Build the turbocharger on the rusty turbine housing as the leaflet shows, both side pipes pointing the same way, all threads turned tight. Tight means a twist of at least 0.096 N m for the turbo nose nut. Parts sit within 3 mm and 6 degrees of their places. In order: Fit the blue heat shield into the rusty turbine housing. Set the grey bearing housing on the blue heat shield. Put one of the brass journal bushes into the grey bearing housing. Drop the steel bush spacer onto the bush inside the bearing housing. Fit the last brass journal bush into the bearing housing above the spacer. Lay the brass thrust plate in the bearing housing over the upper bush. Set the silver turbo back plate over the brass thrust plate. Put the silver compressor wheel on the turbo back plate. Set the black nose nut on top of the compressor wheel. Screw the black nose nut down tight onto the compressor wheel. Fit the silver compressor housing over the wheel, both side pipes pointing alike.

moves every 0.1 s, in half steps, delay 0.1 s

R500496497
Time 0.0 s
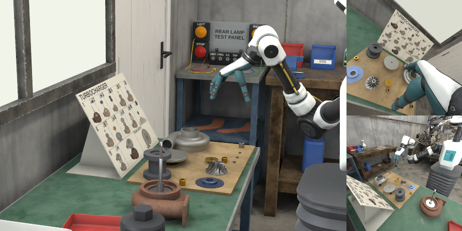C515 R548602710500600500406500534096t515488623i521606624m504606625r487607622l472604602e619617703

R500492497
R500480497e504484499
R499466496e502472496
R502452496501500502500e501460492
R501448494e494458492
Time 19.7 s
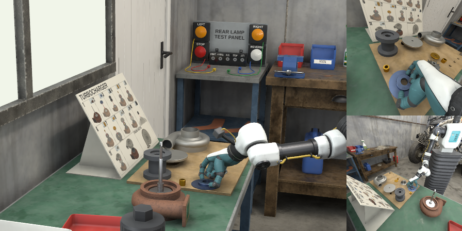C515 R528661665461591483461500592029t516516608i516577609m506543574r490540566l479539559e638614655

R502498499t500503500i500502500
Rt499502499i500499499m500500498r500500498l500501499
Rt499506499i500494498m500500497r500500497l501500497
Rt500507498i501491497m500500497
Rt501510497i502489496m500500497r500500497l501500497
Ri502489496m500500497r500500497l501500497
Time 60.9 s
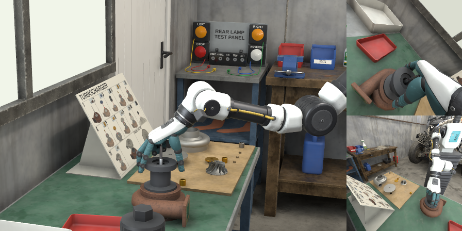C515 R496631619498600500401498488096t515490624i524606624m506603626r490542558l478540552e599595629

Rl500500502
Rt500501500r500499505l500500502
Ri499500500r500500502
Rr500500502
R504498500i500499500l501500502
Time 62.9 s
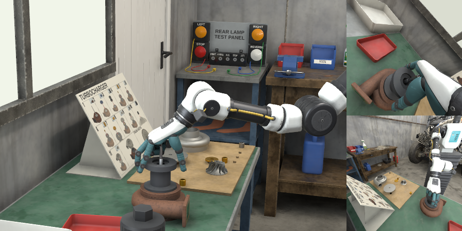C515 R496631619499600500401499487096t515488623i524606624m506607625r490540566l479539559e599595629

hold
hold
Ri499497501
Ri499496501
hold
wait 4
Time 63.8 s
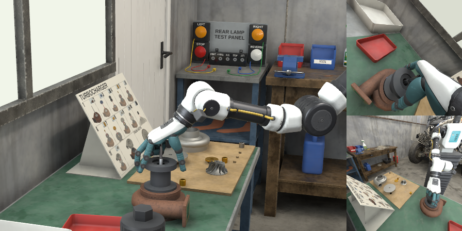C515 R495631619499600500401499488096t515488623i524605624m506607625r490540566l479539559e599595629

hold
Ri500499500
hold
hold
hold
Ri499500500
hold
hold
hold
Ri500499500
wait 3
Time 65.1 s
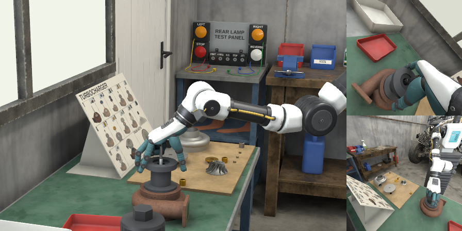C515 R496631619499600500401499487096t515488623i524606624m506607625r490540566l479539559e599595629

R504484500
R504458500
R504430502500502500500i500500499
R503412505501504502500
R501412513501508502500
R498418524500514500500
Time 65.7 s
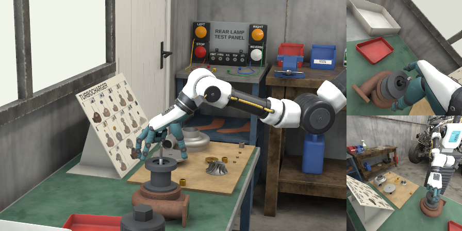C515 R496623620499600500401499488096t515488623i523601626m506607625r490540566l479539559e597593629

R498428532500518500500
R500444528500516500500
R502464515500510500500m501499500
R501482506500506500500
R503492501
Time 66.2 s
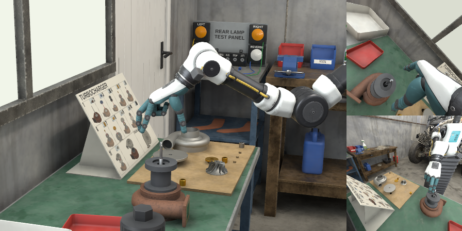C515 R495605626499600501400499501096t515488623i523601626m506607625r490540566l479539559e593589630

hold
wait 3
R502498499
hold
R502498499
hold
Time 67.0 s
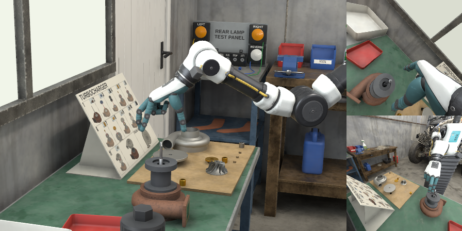C515 R495605626499600501400499502096t515488623i523601626m507606625r490540566l479539559e593589630

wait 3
Ri498505498m499488501
Ri495505498m498457488
Ri493505498m499442464
Ri494504498m500456455
Rm501480466
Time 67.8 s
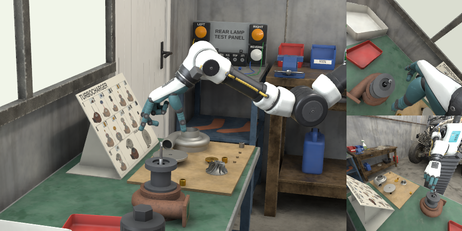C515 R495605626499600501400499502076t515488623i517604624m505553602r490540566l479539559e593589630

Rm501495485
Rm501498493
Rm500500495
hold
Rt500506502i500494502
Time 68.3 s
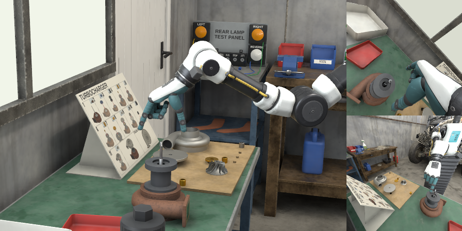C515 R495605626499600501400499502072t515488623i515606623m506544575r490540566l479539559e593589630

R508506509498506501500t500518502i500482502
R515516521496516500500
R522530533492526502500i500488500
R527534540490532503500t500509499i500490499
R529542543489534505500t500511500i500489500
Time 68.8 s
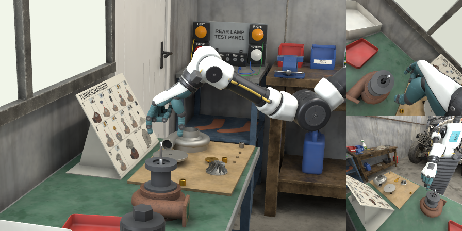C515 R497608630498600498401498512046t515505625i515588626m506544574r490540566l479539559e596592633

R528540546489536505500t500512500i500488500
R528542546489536505500t500511500i500495500
R530540545490536506500t500503500i500495500
R530542545491536505500t500502500i500496500
R530542545491536505500t500499500i500498500
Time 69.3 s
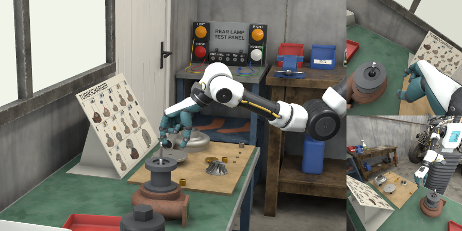C515 R504620642492599489409497542025t515519625i515575625m506544574r490540566l479539559e606601641

R528542546490536506500t501510498i501490498m500500499r500500498l500500499
R530542545490536506500t500502500i500498500m501500500r500499500l500500501
R530540545490536506500t500509498i500491498m500500499r500500499l500500499
R530542545492536507500t499497501i499504501m500500501r500500501l500500501
R529542543491536508500
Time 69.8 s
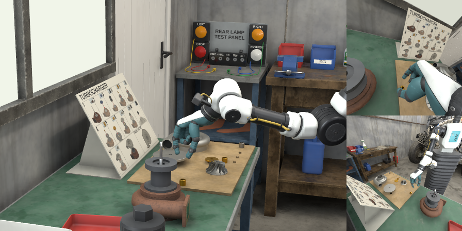C515 R511632655481597484430498571014t516526624i516567624m506544573r490540565l479539559e615607649

R528540542492536507500
R527534540492532507500
R522530533494526506500
R519524524496520505500
R513516518498516504500
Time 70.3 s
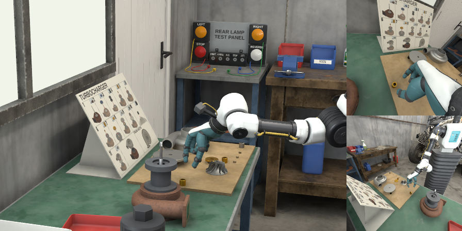C515 R517642665471595484452500588021t515522625i515572626m506544574r490540566l478539560e623609654

R508508509499510503500
R504500502
hold
hold
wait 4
R485512490
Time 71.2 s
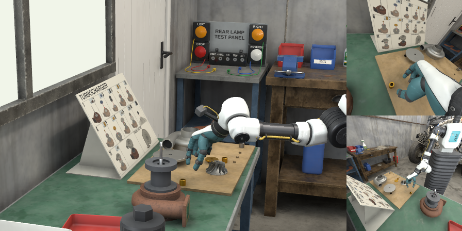C515 R518644667469594486457500590021t515522625i515572626m506544574r490540566l478539560e624610655

R471528483
R469538479
R476538484
R488534491500500500500
R498528497
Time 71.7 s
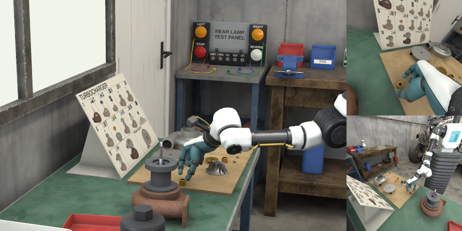C515 R511653664469594486457500590021t515522625i515572626m506544574r490540566l478539560e619608650

R503514501
hold
hold
Rt500508500i500494500
Rt500514500i500488500
Rt500514500i501487500
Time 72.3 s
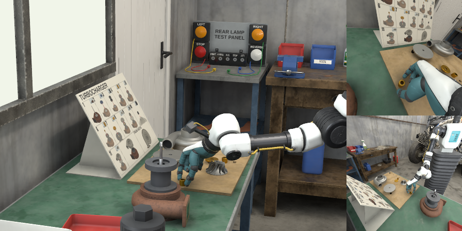C515 R511656664469594485457500590019t515523625i515571626m506544574r490540566l478539560e618608649

Rt500503499i500497499
Rt501506498i501494498m500500498r500500499l501500499
Rt501511496i501490496m500500497r500500497l501500497
Ri501489497
Rt501512497m500500497r500500497l501500497
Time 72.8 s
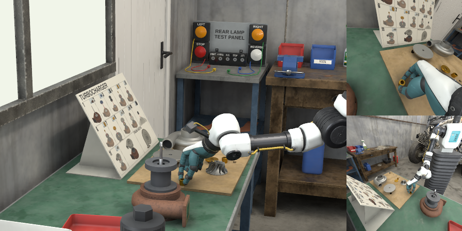C515 R511656664469594485457500590006t515532624i515562625m506544573r490540565l479539559e618608649

Rt501511497i502489497m500500497r500500497l501500497
Rm500500497r500500497
Rm500500497r500500497l500500498
Rm500500497r500500497l500500498
R502482499
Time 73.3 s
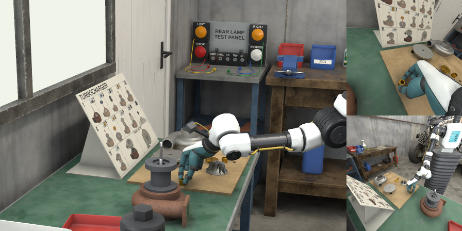C515 R511656664469594485457500590005t515533624i516562625m506544569r491540560l479539554e618608649

R502460499m500500497r500501498l500501498
R500436493
R498424485500498500500m500500497r499501498
R494420466500492500500
R487422447500488500500m500501498r499501499l500501499
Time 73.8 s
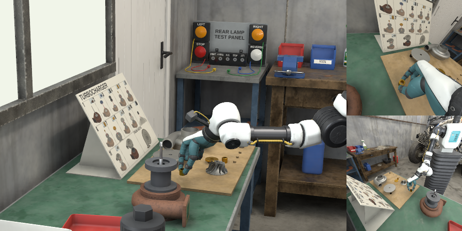C515 R511645663469594485457500590005t515533624i516562625m506544564r490541557l479540552e618608649

R484422430500486500500
R480424425500486500500
R479424424500484500500r500502499l500501500
R479424424500484500500
R480426425500484500500
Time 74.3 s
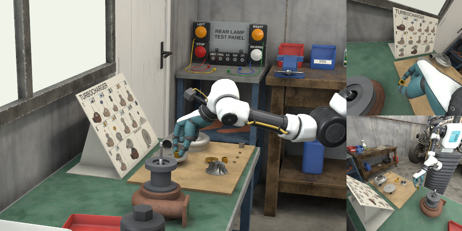C515 R506627646471594482446500584006t515533624i516562625m506545563r490542556l478541551e611605639

R482428427500484500500
R484434435500486500500
R486442443500488500500
R491454454498490501500
R493464465498492501500
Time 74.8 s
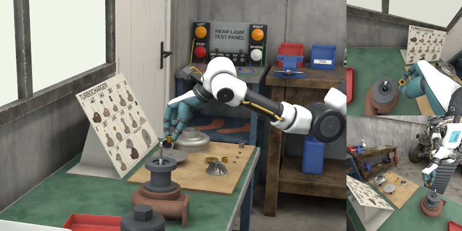C515 R501610629474594478436500577006t515533624i516562625m506545563r490543556l478542551e604598626

R496474479
R500486488
hold
hold
hold
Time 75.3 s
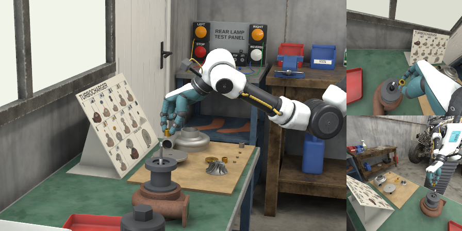C515 R500605624474594477433500574006t515533624i516562625m506545563r490543556l478542551e601596623

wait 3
R492500491
R483502480
R481502476
R484500482
R491502489
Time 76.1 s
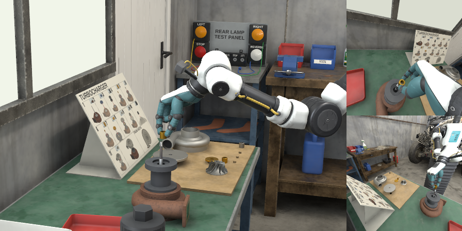C515 R497606621475594477433500575006t515533624i516562625m506545563r490543556l478542551e600593621

R500504496
R503508498
R504512500
R503524498
R503536498
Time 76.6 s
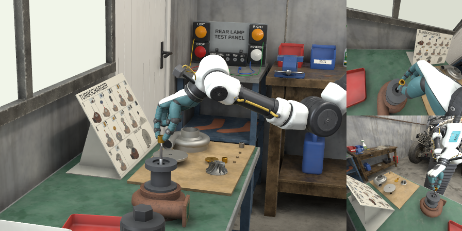C515 R496609620474594477433500575006t515533624i516562625m506545563r490543556l478542551e600593621

R503546498t502511497
R502544499502500499500
R502540499506500494500
R501532497510500489500
R500524496512500488500
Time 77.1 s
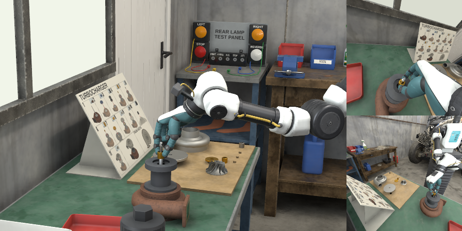C515 R496621620477595479433500574006t516533624i516562625m506545563r490543556l478542551e602595621

R501518497510500489500t501508498i501492498
R502508499506500494500t500503499i500497499
Rt500499500i500501500
Rt500497500i500503500
Rt500496500i500504500
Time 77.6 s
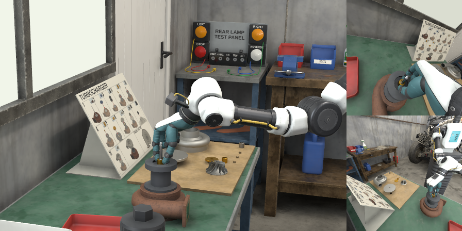C515 R496625620483597485433500574007t516532625i516563625m506545562r490543556l478542551e600593620

hold
Rt500497500m500499503r500498502l500499502
Rm500499505r500498504l501498502
Rt500497500l501498502
R503496498m500500502l500500502
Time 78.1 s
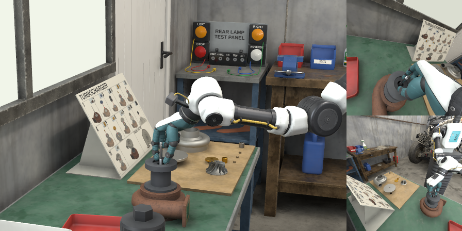C515 R496625620483597485433500574012t516528624i516566625m506544566r490541559l478540553e600593620

Rm500500501l500500501
Rt499497500l500500501
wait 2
R512482516500504500500t499491501i499505500m500500502r500500502l501500502
R525472537500510500500t499490501m500500505r500498503l501500504
R539480565501518502500m500500505r500498503
R552502586499524503500t500499500i500502500m500499503r500499503l500499502
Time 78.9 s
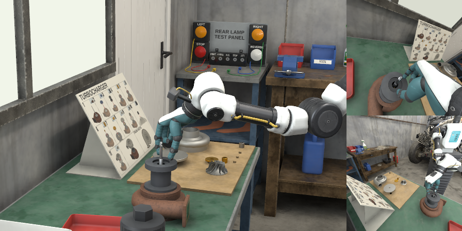C515 R498622623483597485436500577021t515521625i515570625m506544570r490541562l479540556e600594621

R558512600499528503500t500502500m500500502l500500501
R558514600499528503500t500503500m500500502l500500501
R560514599501528502500r500501502
R559514597500528500500
R558512596498528501500
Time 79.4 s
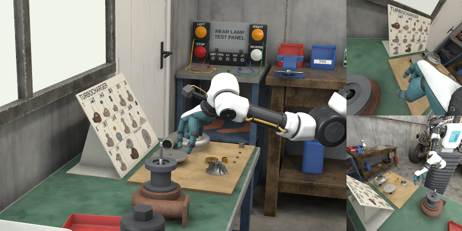C515 R513625650477597490457499590022t515521625i515572625m507543574r490540565l478539559e610604636

R557514599499528503500
R557514599501528502500
R559514602501528502500
R558514600499528503500
R559514597499528503500
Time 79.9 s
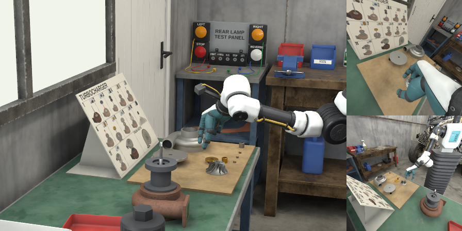C515 R525629674473596495478499598022t515521625i515572625m507543574r490540566l478539559e621608658

R558514596501528502500
R557514599501528502500
R557514599501528502500
R556512597501528502500
R557514599501528502500
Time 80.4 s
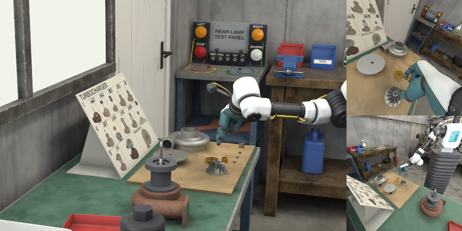C515 R541634702470595502506499600021t515521625i515572625m507543574r490540566l478539559e633602682

R556514597499528503500
R556514597501528502500
R556512597501528502500
R556514597501528502500
R555514598501528502500
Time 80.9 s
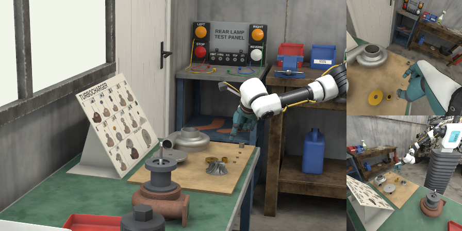C515 R554638726470595509528500596021t515521625i515572625m507543574r490540566l478539559e642584705

R555514598501528502500
R554512596501526502500
R549510585501524502500
R542508570501522502500
R534504552500516500500
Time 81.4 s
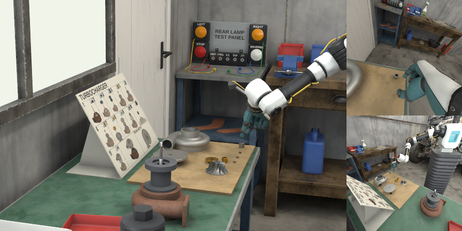C515 R569643752471594517551500586021t515521625i515572625m507543574r490540566l478539559e643562716

R525500537500510500500
R513496518500506500500
R506496506
hold
hold
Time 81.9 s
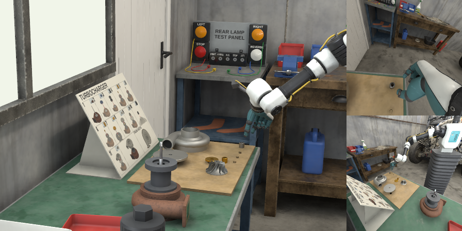C515 R573644760472594519557501582021t515521625i515572625m507543574r490540566l478539559e642559718

hold
hold
hold
R502494496
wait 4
R501492497
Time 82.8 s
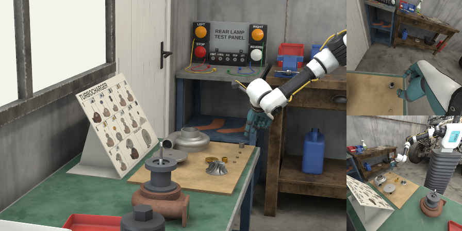C515 R573644759472594519557500582021t515521625i515572625m507543574r490540566l478539559e642559718

hold
R501494497
hold
hold
hold
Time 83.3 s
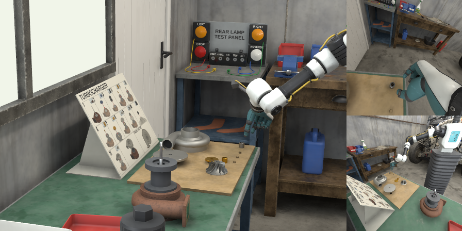C515 R573644759472594519557500582021t515521625i515572625m507543574r490540566l478539559e642559718

R490504506
R478518513
R475532513
R477536509
R484536505
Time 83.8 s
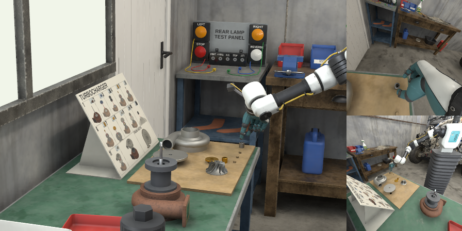C515 R568649762472594518557501582021t515521625i515572625m507543574r490540566l478539559e642574711

R491532501503500501500
R498522497
hold
hold
hold
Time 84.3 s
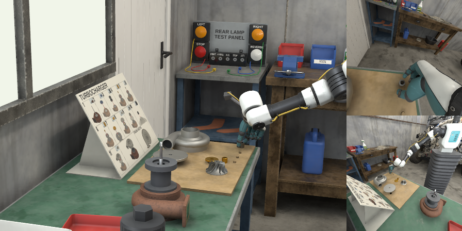C515 R567655763472594519557500582021t515521625i515572625m507543574r490540566l478539559e638585703

Rt500513500i500488500
hold
Rt500513500i501487500
Rt501505499i501495499
Rt501508497i501492497m500500497r500500498l501500498
Rt501512495i502488495r500500497
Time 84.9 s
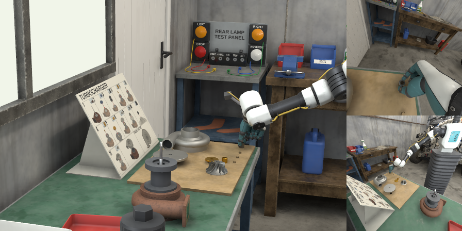C515 R567655763472594519557500582006t515532626i515562626m507543574r490540566l478539559e638585703

Ri502489496m500500497l501500497
Rt501513496i502488496m500500497r500500497
Rm500500497r500500497l500500498
Rt501509498i501492498m500500497l500500498
Rt501506499i501495499m500500497r500500497l500500498
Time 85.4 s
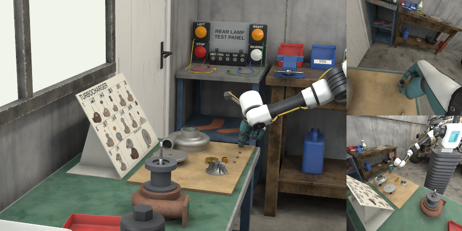C515 R567655763472594519557500582005t515532624i516561625m507544570r490540562l479540556e638585703

R502492499m500500497r500501498l500501498
R502470499
R500444496r500502499
R489426478500494500500i501493498
R480428456500488500500m500500501
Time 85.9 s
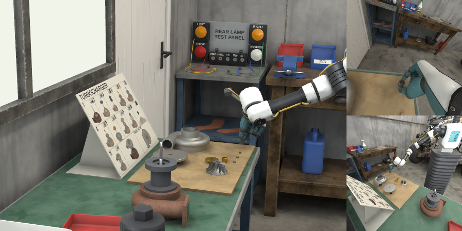C515 R567650763472594520557500582006t515532625i516562626m507544566r490541559l479541553e640580707

R470444427499480498500t501508498i501492498m500501500
R460458407499476498500t501509498i501491498m500501499r499500499
R454468397500472500500t501510497i501490497m500501498r499501498l500501499
R452468398500472500500t501511497i501489497m500500498l500501498
R452470398498472501500t501510497i501490497m500500498r500501498
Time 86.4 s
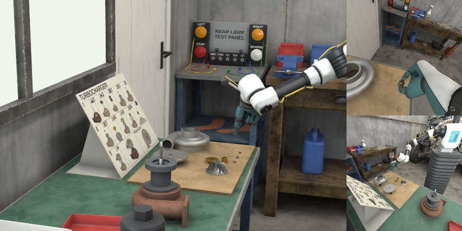C515 R558638745469594515542499591006t515533625i516562626m507545565r490542558l478541553e641570713

R452468401498472501500t501506498i501494498m500500499r500500499
R452470398500472500500m500500501r500500501l501500501
R453470400500472500500m500500502r500499502l501499502
R452470398500472500500
R452470401500472500500t501506499m500500502
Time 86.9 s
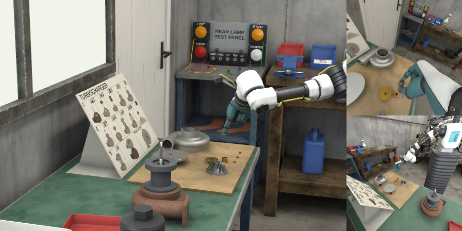C515 R546631719467594506518500598006t515532624i516562625m507545565r490542558l479541552e638586702

R452470398500472500500
R453470400500472500500
R453470400501472502500
R452470401501472502500
R452470398500472500500
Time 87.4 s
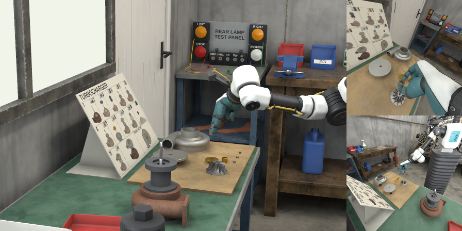C515 R534623693466594498493500600006t515532625i516562625m507545566r490542558l479541553e629602680

R453470400500472500500
R453470400500472500500
R453470400498472501500
R453470400498472501500
R454470401500472500500
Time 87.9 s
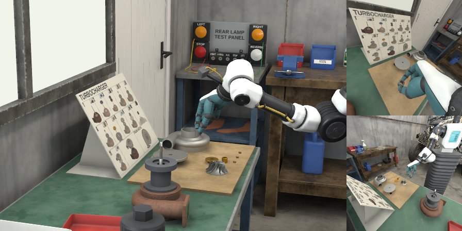C515 R521616667468594490469500595006t515532625i516562625m507545566r490542558l479541553e617606656

R454470401501474502500
R453468400499472503500
R453468400498472501500
R456470405500474500500
R463474415500478500500
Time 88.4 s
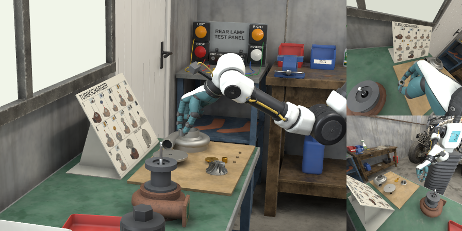C515 R509609642471594482447500585006t515532625i516562625m507545566r490542558l479541553e607602634

R469476425498480501500
R476480445498484501500
R483484461501488502500
R493490481501494502500
R499494491
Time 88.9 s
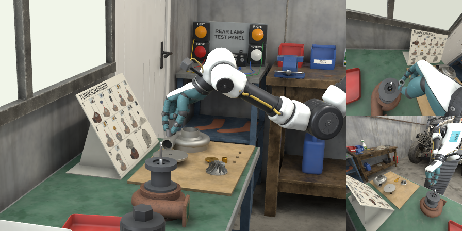C515 R501605625475594478434500575006t515532625i516562625m507545566r490542558l479541553e601596623

hold
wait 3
R504498500
hold
hold
hold
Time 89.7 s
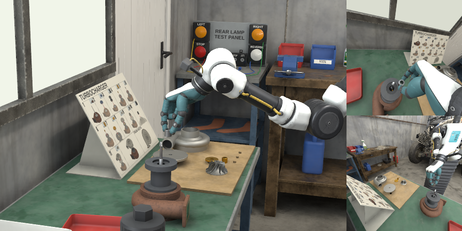C515 R500605624475594477433500574006t515532625i516562625m507545566r490542558l479541553e602596623

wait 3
R492498491
R481502481
R479502477
R484502482
R491502489
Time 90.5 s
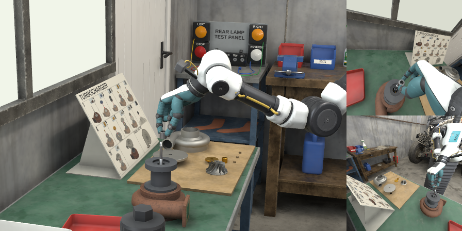C515 R497606621475594477433500574006t515532625i516562625m507545566r490542558l479541553e600593621

R500504496
R503506498
R504512500
R503524498
R502538499
